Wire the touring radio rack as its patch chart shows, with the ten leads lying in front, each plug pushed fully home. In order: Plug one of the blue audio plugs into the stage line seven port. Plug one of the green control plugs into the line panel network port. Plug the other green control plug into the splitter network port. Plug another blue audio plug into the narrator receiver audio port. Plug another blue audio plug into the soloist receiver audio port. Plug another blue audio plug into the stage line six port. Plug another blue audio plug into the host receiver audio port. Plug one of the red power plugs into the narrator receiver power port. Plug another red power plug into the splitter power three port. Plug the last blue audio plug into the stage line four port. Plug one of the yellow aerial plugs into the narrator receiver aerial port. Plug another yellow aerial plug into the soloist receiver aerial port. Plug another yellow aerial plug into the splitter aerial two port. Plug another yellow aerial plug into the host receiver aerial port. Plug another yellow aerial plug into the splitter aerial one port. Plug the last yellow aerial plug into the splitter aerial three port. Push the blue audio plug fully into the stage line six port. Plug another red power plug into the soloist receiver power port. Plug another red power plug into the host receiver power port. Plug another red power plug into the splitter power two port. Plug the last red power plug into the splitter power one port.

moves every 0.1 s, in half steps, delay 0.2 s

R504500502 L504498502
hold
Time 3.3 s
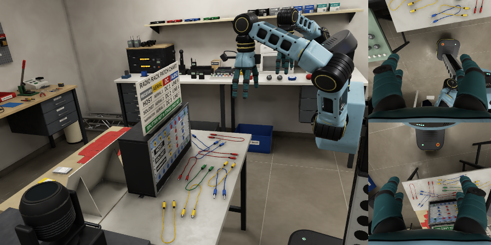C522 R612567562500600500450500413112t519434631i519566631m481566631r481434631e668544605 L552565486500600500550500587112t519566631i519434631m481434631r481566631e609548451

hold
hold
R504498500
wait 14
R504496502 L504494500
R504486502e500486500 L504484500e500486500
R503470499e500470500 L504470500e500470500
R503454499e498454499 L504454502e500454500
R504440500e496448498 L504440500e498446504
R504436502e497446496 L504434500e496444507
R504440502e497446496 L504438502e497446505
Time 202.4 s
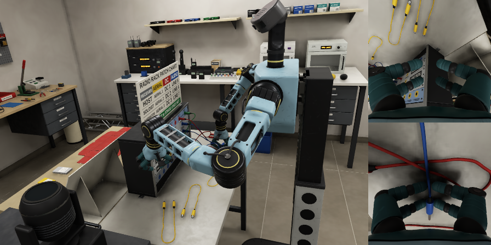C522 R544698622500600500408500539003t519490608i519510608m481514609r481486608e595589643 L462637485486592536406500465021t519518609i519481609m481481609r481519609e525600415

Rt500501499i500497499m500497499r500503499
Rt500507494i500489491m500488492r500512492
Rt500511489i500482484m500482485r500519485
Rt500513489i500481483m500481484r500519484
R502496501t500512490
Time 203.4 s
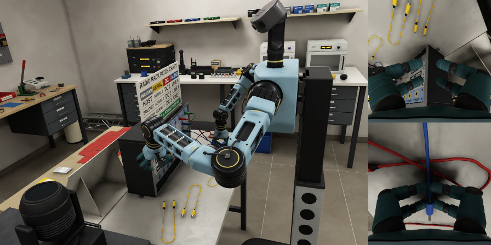C522 R544695622500600500408500538000t519493607i519507607m481512607r481488607e598587643 L461637486487592536406500465021t519518609i519481609m481481609r481519609e525600415

R524414440500466500500
R529416418500456500500
R528426402500450500500
R522440393501446498500
R513454384499444497500
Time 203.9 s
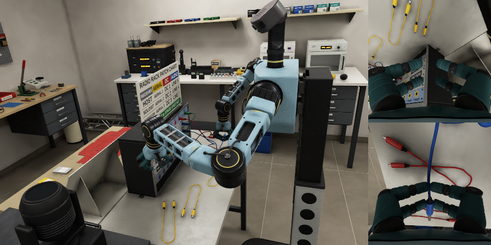C522 R548678611499600501402499519000t519493607i519507607m481512607r481488607e604581645 L462636485487592536406500465021t519518609i519481609m481481609r481519609e525600415

R504464375499440497500e416506491
R497474368498438499500e387510477
R485484364498436499500
R474494368498438499500
R466500374498442499500
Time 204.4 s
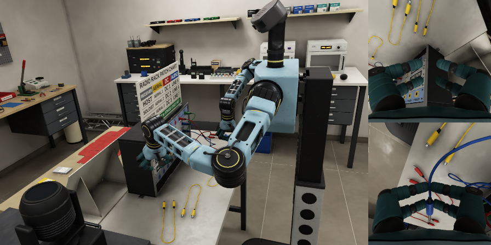C522 R550669586500600501403500476000t519493607i519507607m481512607r481488607e586583642 L462636485486592536406500465021t519518609i519481609m481481609r481519609e525600415

R456506385499442502500
R438512396499440502500
R425518407497440501500
R419520419497442501500i500483485e419508419
R411524438497446501500
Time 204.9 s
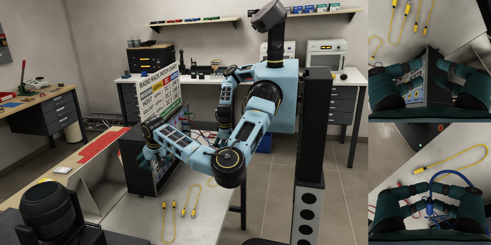C522 R540670560500600501423501436000t519493607i519507607m481512607r481488607e560588626 L461637485486592536407500465021t519518609i519481609m481481609r481519609e525600415

R399528459499450502500
R389530478498456504500
R385530494500462504500
R384528508501470507500
R387526520502478508500
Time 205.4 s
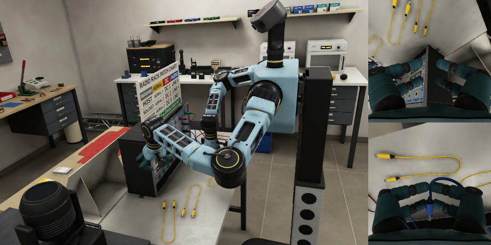C522 R519676549501600501452501412000t519493607i519507607m481512607r481488607e548591611 L461637485486592536406500465021t519518609i519481609m481481609r481519609e525600415

R399522527502486508500
R422518526e488506471
R446512523502498505500
R468508517
R482504513
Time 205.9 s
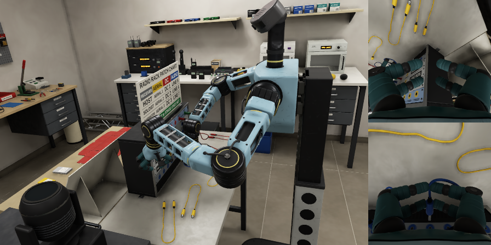C522 R497681552497600501464500407000t519493607i519507607m481512608r481488607e545593603 L461637485486592536406500465021t519518609i519481609m481481609r481519609e525600415

R491502509
hold
hold
hold
R518496501501502498500
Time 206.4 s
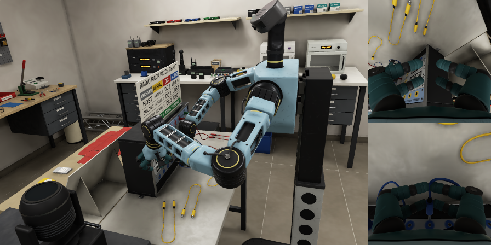C522 R494682554496600501464500407000t519493607i519507607m481512608r481488607e545593602 L462637485486592536406500465021t519518609i519481609m481481609r481519609e525600415

R537492495500506496500
R563486489498514495500
R583480486499524493500
R594474485498536495500
R598470492500550496500e517486539
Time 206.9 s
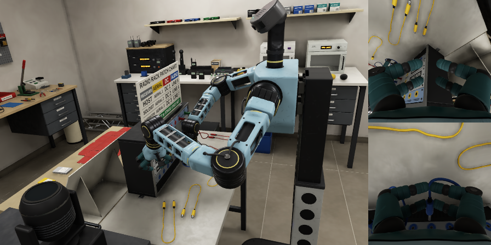C522 R502680551498600500458500409000t519493607i519507607m481512608r481488607e546592606 L461637485487592536406500465021t519518609i519481609m481481609r481519609e525600415

R597466502501566498500e523484546
R593462517501580498500e530484553
R588460530499592497500e540488560
R580460541499598497500
R569464549499596497500
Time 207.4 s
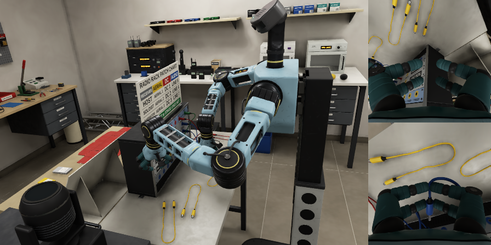C522 R522672552499600501421500439000t519493607i519507607m481512608r481488607e552589616 L461637485487592536406500465021t519518609i519481609m481481609r481519609e525600415

R555468550501590498500
R541476543501572498500
R527484533500554500500
R519490524500534500500
R514492517500522500500
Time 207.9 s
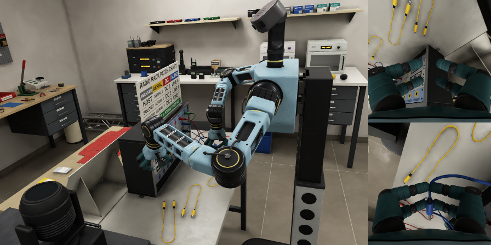C522 R533666560500600500400500494000t519493607i519506606m481512608r481488607e562589627 L462637485487592536406500465021t519518609i519481609m481481609r481519609e525600415

R510494510501514498500
hold
hold
hold
hold
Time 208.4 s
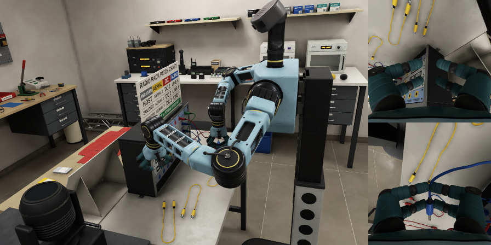C522 R534665562501600500400501505000t518493607i519506606m481512608r481488607e564589629 L461637485487592536406500465021t519518609i519481609m481481609r481519609e525600415

hold
R504478502500496500500
R504452502499490502500e499470506
R504420502499484502500
R503402499499476502500
R499404493500460500500
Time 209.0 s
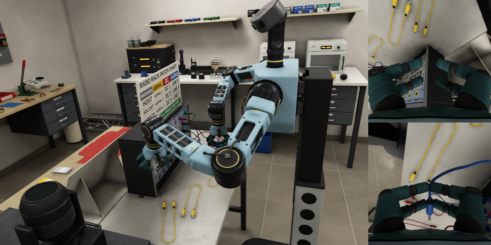C522 R534660563500600500400500502000t518493607i519506606m481512608r481488607e564585631 L461637485487592536406500465021t519518609i519481609m481481609r481519609e525600415

R494418485500440500500
R487430474501412498500
R480438466500392500500
R474450463500386500500e461466467
R470468463500390500500
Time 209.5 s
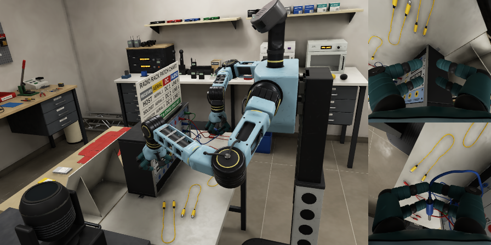C522 R533642560500600500408500461000t518493607i519506606m481512608r481488607e561576629 L462637485486592536406500465021t519518609i519481609m481481609r481519609e525600415

R463492459500396500500
R457512458500402500500
R459522462500418500500
R468520471499436502500
R481514481499458502500t500511491
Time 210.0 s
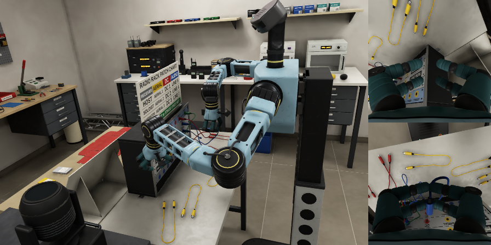C522 R524639551501600500463500407000t518494607i519506606m481512608r481488607e552574620 L461637485486592536407500465021t519518609i519481609m481481609r481519609e525600415

R490508490499474502500
R496504495499486502500
R498502499
R500500500
hold
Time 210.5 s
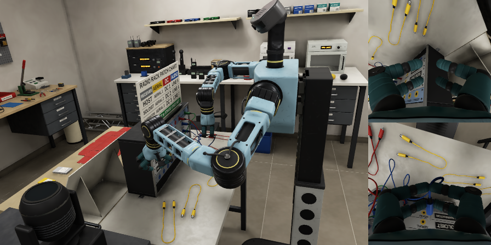C522 R520641547500600500488500401000t518494607i519506606m481512608r481488607e550575617 L462637485486592536406500465021t519518609i519481609m481481609r481519609e525600415

hold
hold
R502516496500496500500
R498538492500492500500
R494568485500484500500
R489588483501482503500e486540472
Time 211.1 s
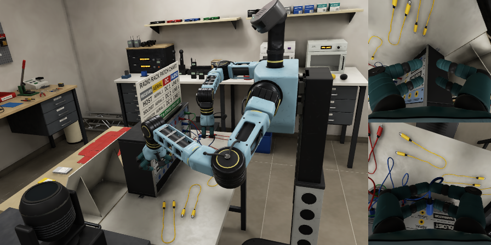C522 R520644547500600500491500400000t518494607i519506606m481512608r481488607e549577616 L462637485486592536406500465021t519518609i519481609m481481609r481519609e525600415

R484600487e487542470
R479602493499496502500
R471600503499506502500
R465596510499516502500
R454584523499526502500
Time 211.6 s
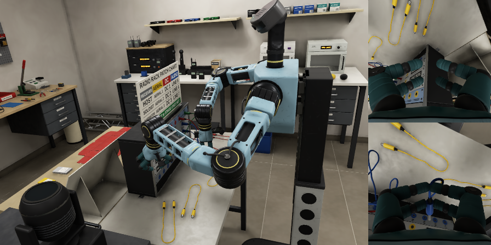C522 R515664544501600500497500400000t518494607i519506606m481512608r481488607e547586610 L461637485487592536406500465021t519518609i519481609m481481609r481519609e525600415

R442570532499536502500
R431554540500540504500
R424544543501540507500
R433530536502530508500
R446518528502520508500e493504480
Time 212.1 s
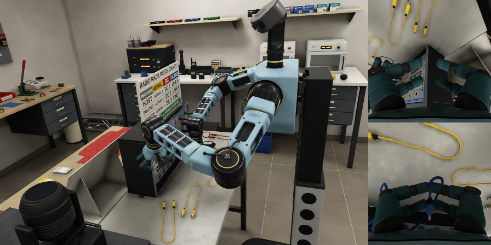C522 R502679550500600500474500404000t518494606i519505606m481512608r481488607e547595606 L461637485486592536406500465021t519518609i519481609m481481609r481519609e525600415

R464508519
R479502514502506505500
R489500508
R495500504
hold
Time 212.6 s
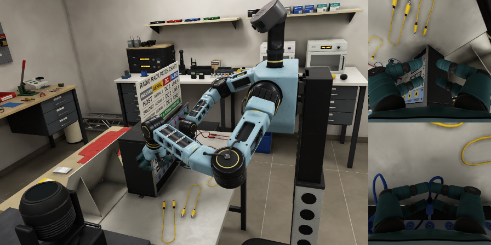C522 R494682554497600502465500406000t518494606i519505606m481512608r481488607e546595603 L461637485487592536406500465021t519518609i519481609m481481609r481519609e526600415

hold
hold
R522498494498488499500
R539500487499474497500
R559506480498450495500
R570512476498430495500
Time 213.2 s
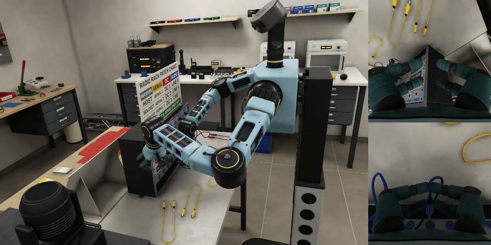C522 R495682554496600501468500405000t518494606i519505606m481512608r481488607e546595604 L461637485487592536406500465021t519518609i519481609m481481609r481519609e525600415

R563522480498406495500
R548528487499390497500i500485487e497502496
R531538494500384500500e496502491
R520542497499386502500
R511544501495400504500
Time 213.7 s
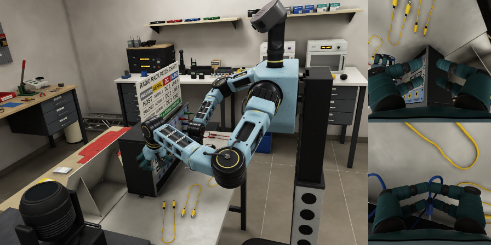C522 R507686550499600500528500404000t519494606i519505606m481512608r481488607e547596605 L462637485487592536406500465021t519518609i519481609m481481609r481519609e525600415

R504544502494418506500
R504542502494446506500
R502536501496470503500
R503526499499488502500
hold
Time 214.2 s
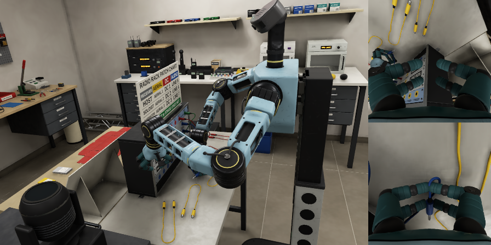C522 R508696550497600496579500438000t519494606i519505606m481512608r481488607e548599604 L462636485486592536406500465021t519518609i519481609m481481609r481519609e525600415

R503506495
hold
hold
R502502496
hold
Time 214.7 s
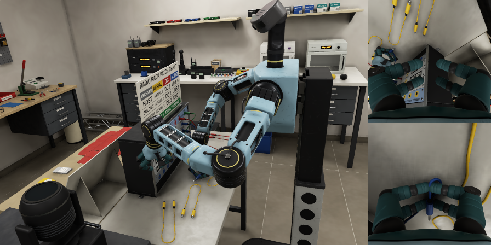C522 R508698550496600494580500440000t519494606i519505606m481512608r481488607e548600604 L462636485486592536406500465021t519518609i519481609m481481609r481519609e525600415

hold
Rt500509493i500487488m500483486r500516487
Rt500501498i500496496m500491493r500509494
Rt500492502i500508502m500501500r500499501
Rt500489502i500512503m500505501r500495502
Rt500489503i500513503m500505501r500495502
Rt500490503i500512503m500504501r500495502
Ri500510503m500502501r500497502
R503504499501498498500t500494503i500509503r500497502
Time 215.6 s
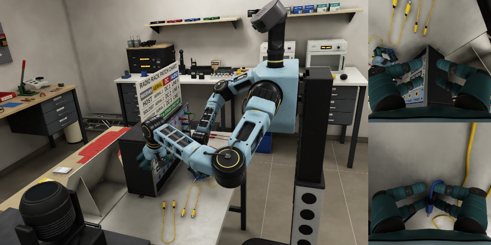C522 R508698550496600495580500441012t518485607i519514607m481516609r481484608e548600604 L462636485486592536406500465021t519518609i519481609m481481609r481519609e525600415

Rt500496502i500504502m500499499r500498501
Rt500501501i500498500m500496498r500502500
Rt500504499i500494498m500493496r500506498
Rt500506497i500490495m500490494r500509495
Rt500505498i500492496m500493496r500508496
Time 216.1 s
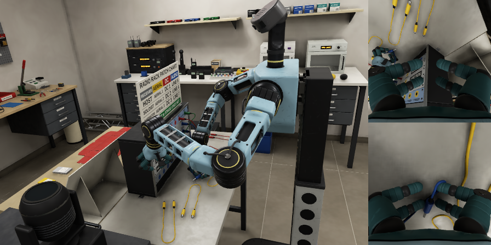C522 R508698550496600495581500441017t518483608i519516607m481516608r481484608e548600604 L462637485486592536406500465021t519518609i519481609m481481609r481519609e525600415

Rt500497503i500505503m500505503r500497502
Rt500495504i500509506m500506504r500496503
Rt500494504i500510505m500507503
Rt500495504i500508504m500503502r500497503
R501504498t500495504m500501500
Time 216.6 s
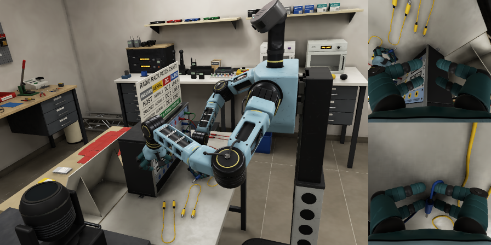C522 R508698550496600495581500441012t518485607i519513607m481516609r481484608e548600604 L462636485486592536406500465021t519518609i519481609m481481609r481519609e525600415

Ri500507504m500499500
Rt501495504i500507504
Rt501488504i500514504m500505500r500490503
Rt500477509i500526509m500514506r500478509
Rt499474509i500529509r500475509
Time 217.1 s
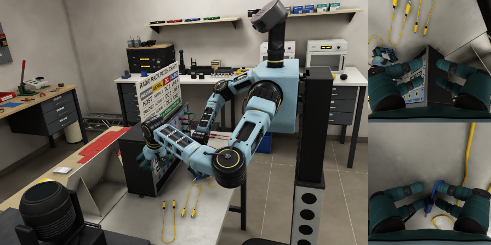C522 R508698550496600495581500441016t519484608i519516608m481518609r481484608e548600604 L462636485486592536406500465021t519518609i519481609m481481609r481519609e525600415

Rt499474509i500530508r500473509
Rt499477507i500532506m500507503r500470507
Rt500479506i500534505m500506502r500468507
Rt500479505i500536505m500505502r500465506
Rt500479505i500538504r500463505
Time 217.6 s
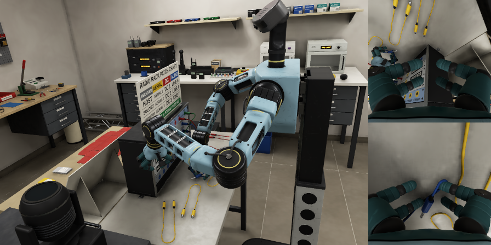C522 R509696549496600496580501441035t519470614i519521612m481530615r481480611e548599603 L462636485486592536406500465021t519518609i519481609m481481609r481519609e525600416

Ri500540503r500460504
Ri500543502r500458503
Ri500544502r500456503
Ri500545501r500456502
Ri500534497m500501500r500470496
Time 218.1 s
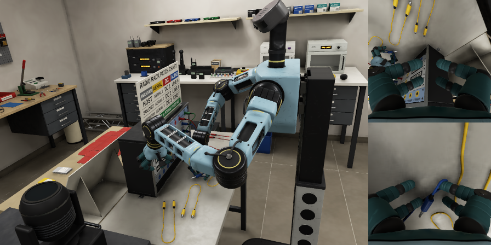C522 R509696549495600497580502441041t519468616i519525614m481533616r481474614e548599603 L462636485486592536406500465021t519518609i519481609m481481609r481519609e525600416

R503520504t500499500i500505500m500496499r500497499
R503518504t500508498i500489497m500488497r500514497
Rt500515495i500480492m500482493r500524493
Rt500515495i500479492m500483493r500525492
Rt500511495i500487493m500491494r500518493
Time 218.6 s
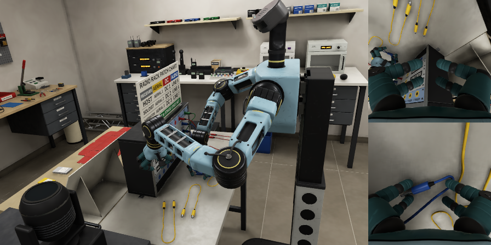C522 R508695550496600497581502441049t519466617i519531616m481527615r481462619e548599604 L462637485486592536406500465021t519518609i519481609m481481609r481519609e525600416

Rt500506493i500496493m500497494r500508491
Rt500501497i500506499m500506499r500497495
Rt500489505i500516507m500516507r500484503
Rt500487508i500516509m500516509r500480507
Rt500486507i500516508m500512506r500481506
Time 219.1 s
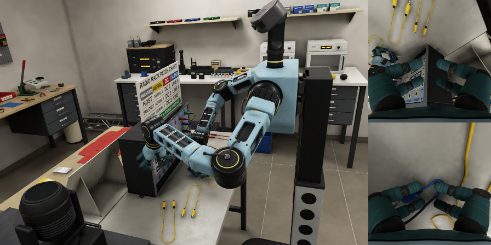C522 R508698549497600496581500442022t519480608i519518607m481518608r481482609e548600604 L462636485486592536407500465021t519518609i519481609m481481609r481519609e525600415

Rt500488505i500514506r500486503
R501508503t500489505i500514505m500504501r500489502
Rt500491504i500514504m500501500
Rt500491504i500513504
hold
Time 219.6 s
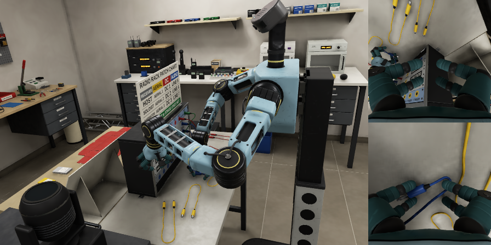C522 R508696549497600496581500441044t519469615i519530614m481532615r481467617e548599604 L462636485486592536406500465021t519518609i519481609m481481609r481519609e525600415

Ri500511503r500493499
Ri500511503
R503510504r500494498
R503502504r500495498
R503492504r500495498
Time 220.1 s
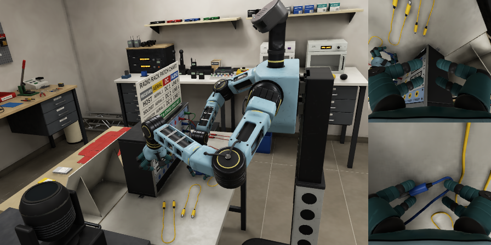C522 R508696549497600496581500441048t519468616i519532615m481532615r481465617e548599603 L462636485486592536406500465021t519518609i519481609m481481609r481519609e525600415

R504482502r500495498
R503470499
R500458496t500502498i500506500
R494446490t500504497i500504499r500494499e489468503
R489430483i500500498r500497499
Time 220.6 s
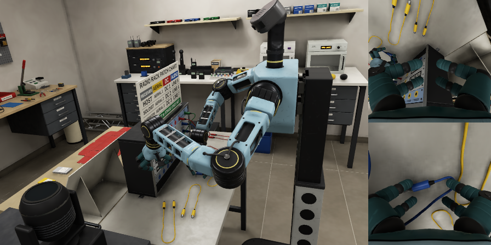C522 R508692550497600495581500441057t519463619i519537619m481532615r481468616e548597606 L461637485487592536406500465021t519518609i519481609m481481609r481519609e525600415

R485420478t500502499i500496497r500499500
R486426479i500496497r500499500
R491442484r500499500
R496462491r500499500
R498476495r500500501
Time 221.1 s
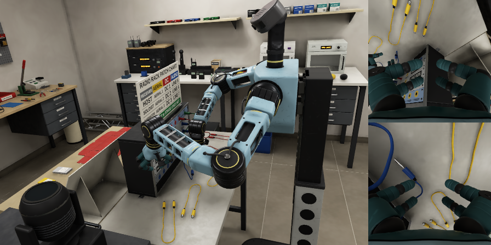C522 R505678546497600495581500441049t519468616i519533616m481532615r481468615e545589606 L461637485487592536406500465021t519518609i519481609m481481609r481519609e525600415

R499488497r500500501
R501494498r500501500
Rr500500499
hold
hold
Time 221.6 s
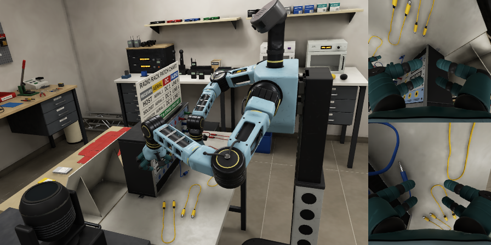C522 R504674544497600495581500441048t519468616i519532615m481532615r481468616e545588606 L461637485487592536406500465021t519518609i519481609m481481609r481519609e525600415

hold
hold
hold
R519492503503506499500t500507494i500493494m500493494r500507494 L509514509498494499500t500495500i500505500m500505500r500495500
R536484506504512497500t500510493i500490494m500490494r500510494 L515534522495486497500
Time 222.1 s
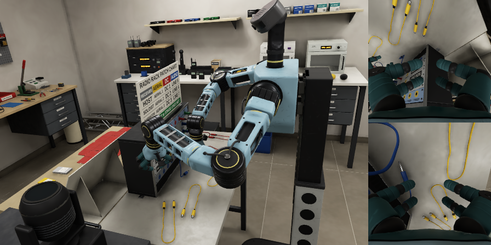C522 R505674544497600495581500441048t519468616i519532615m481532615r481468615e545588606 L461637485487592536406500465021t519518609i519481609m481481609r481519609e525600415

R557474508506522497500t500509495i500491495m500491495r500509495 L528564540487474495500t500495500i500505500m500505500r500495500
R572466514506530494500t500508498i500491498m500492498r500508498 L538588555481464492500t500498499i500502499m500502499r500498499
R575460525506538494500t500507496i500490494m500490494r500510494e516468538 L545608568477456488500t500495497i500507496m500507496r500493496
R572454539503546495500t500512492i500483488m500483488r500517488e525466550 L547618576478452486500t500498499i500503499m500503499r500497499
R572442560502558496500t500513491i500482486m500481486r500519486 L545622581479448484500t500496498i500506497m500506497r500494497
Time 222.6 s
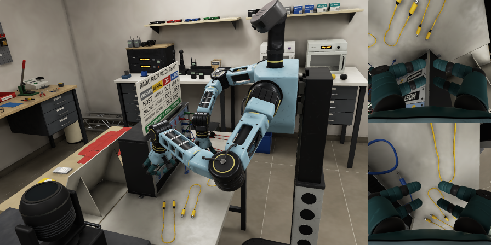C522 R516668547499600499570500429021t519481609i519519609m481519609r481481609e547584611 L467651493486596525415501447009t519512608i519487608m481487608r481513608e524608422

R574434574501568498500t500508495i500490494m500489494r500511494 L536622584479448484500t500502501i500498502m500498502r500502502
R573432576501570498500t500504499i500498503m500497503r500502503 L529620589480446482500i500498502r500502502
R565438569501564498500t500502501i500502506m500500505r500500505 L523620592483446482500t500502502
R550452555501550498500t500491504i500513508m500512507r500488507 L517612586486448483500t500501501
R536466538501536498500i500512506r500489505 L513598576490456485500
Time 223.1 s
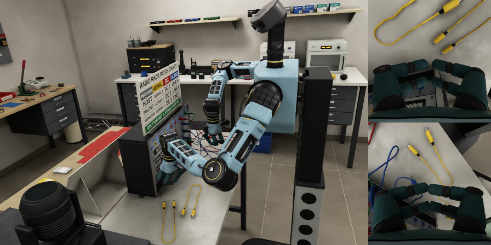C522 R530655560499600500531500405000t519491605i519506603m481507604r481493604e559576627 L474678511493600506442501419007t519512608i519489608m481488608r481511608e521624445

R523480521i500510504 L509564546493472492500
R511490508501510498500 L506532522497486496500
Rm500502501
hold
R501500498
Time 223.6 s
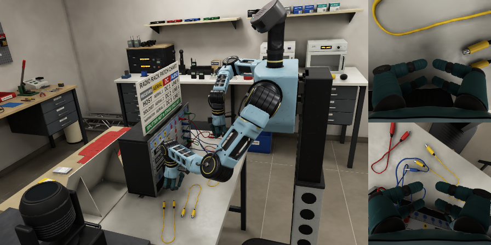C522 R535651566499600500515500401019t519482609i519517609m481518609r481483609e565574632 L475691521500600500460500409008t519512609i519488609m481488609r481512609e521628459

hold
hold
R503498499
L503498499
hold
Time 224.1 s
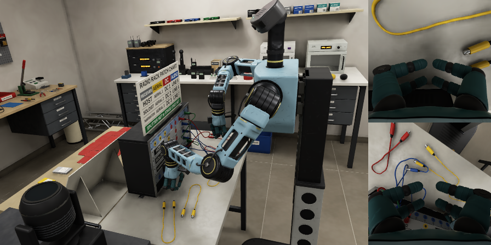C522 R535651566500600500515500401020t519482609i519518609m481518609r481483609e565574632 L475691521500600500460500408008t519512609i519488609m481488609r481512609e521628459

hold
R505504503500516500500 L507488490t500504500i500496500m500496500r500504500
R510510507500536500500 L516474479501502503500t500506500i500493500m500494500r500507500
R514520512500568500500 L527458455507516513500m500494500
R517526518500594500500 L537446436513532526500t500503500
R518532521500614500500 L542442423526554539500
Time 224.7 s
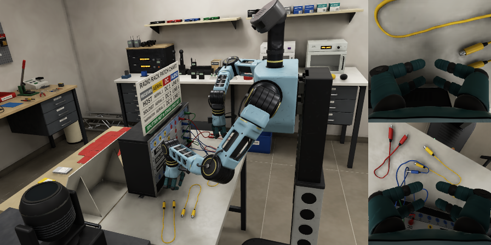C522 R536652567500600500497500400020t519482609i519518609m481518609r481483609e566576633 L477687518497600501458500409018t519517609i519483609m481483609r481517609e522628454

R514538524500624500500e528528515 L543444421538570548500
R504554527500626500500e521534507 L543446425548580549500
R490570531500624500500e517540502 L543444430554582548500
R480582532500618500500 L543442437552576538500
R477580533502608501500 L542442443546562528500
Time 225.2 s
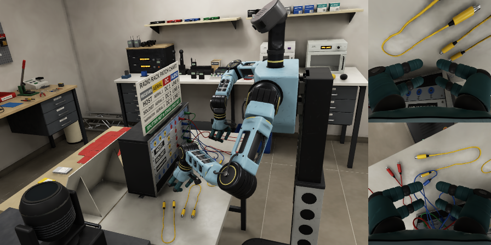C522 R537662572501600500421500439020t519482609i519518609m481518609r481483609e571583636 L485676502474590535421501439021t519518609i519481609m481481609r481519609e534611417

R480568528501586503500 L533448452531538514500
R486550522501562503500 L525460463517518507500
R492532514499540502500 L518472476
R495520509499526502500 L515484485
L510490490
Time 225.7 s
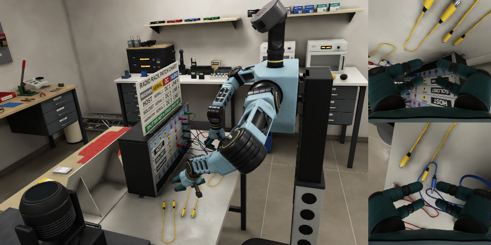C522 R533676577501600500400501495020t519482609i519518609m481518609r481483609e573591635 L491666493477577560407500464021t519518609i519481609m481481609r481519609e532578405

R499506502500508500500
hold
R502500501 L504498500
hold
hold
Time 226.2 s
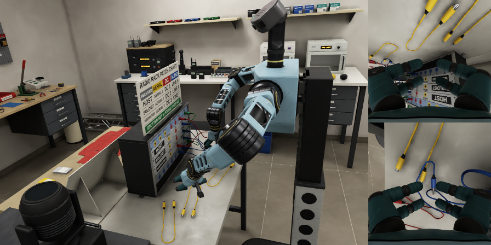C522 R532677578501600500400501503020t519482609i519518609m481518609r481482609e574592635 L492665492477577560407500464021t519518609i519481609m481481609r481519609e532575405

hold
R497518496499500502500
R492542493
R485570490496500503500e480530478
R484586487494500503500e479538472
R487580491
